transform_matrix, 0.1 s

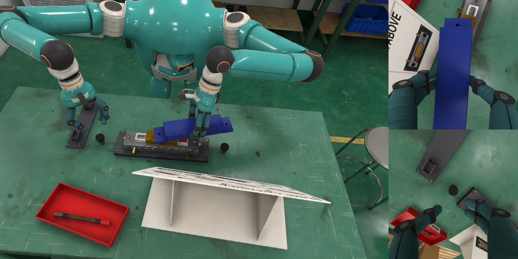R 512 -214 118, 14 14 -98, -67 74 1, 42, tips 0 -30 145, 12 29 147, -12 29 147. L 497 101 125, 20 -22 -95, -95 -28 -14, 50, tips 0 34 145, 12 -34 146, -12 -33 146. Base. Camera 971 96 757, -59 1 -81, -6 100 6
right matrix: -0.726 -0.673 0.138 0.512 -0.658 0.739 0.142 -0.214 -0.198 0.012 -0.980 0.118; gripper: 0.042; thumb: 0.000 -0.030 0.145; index: 0.012 0.029 0.147; middle: -0.012 0.029 0.147
left matrix: 0.233 -0.951 0.202 0.497 -0.935 -0.276 -0.223 0.101 0.268 -0.137 -0.954 0.125; gripper: 0.050; thumb: 0.000 0.034 0.145; index: 0.012 -0.034 0.146; middle: -0.012 -0.033 0.146
base: 0.000 0.000 0.000

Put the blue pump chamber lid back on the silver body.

right matrix: -0.729 -0.670 0.139 0.512 -0.656 0.742 0.140 -0.213 -0.197 0.011 -0.980 0.118; index: 0.012 0.029 0.146
left matrix: 0.099 -0.979 0.178 0.505 -0.954 -0.144 -0.264 0.050 0.284 -0.143 -0.948 0.126; gripper: 0.035; thumb: 0.000 0.006 0.136; index: 0.012 -0.012 0.141; middle: -0.012 -0.011 0.141
